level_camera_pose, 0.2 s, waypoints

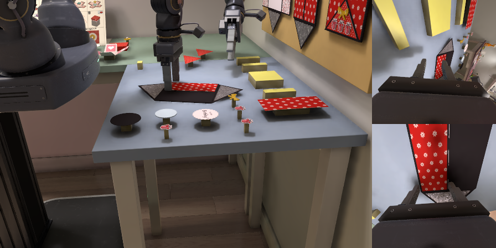R -53 295 917, 0 100 0, -23 0 -97, 76. L 130 238 1010, -16 71 -69, -16 -71 -69, 40. Camera 313, -2 43 90, 100 4 0
R487574479500600500477500403076 L533559502484571431484429431040

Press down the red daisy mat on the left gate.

R488573479
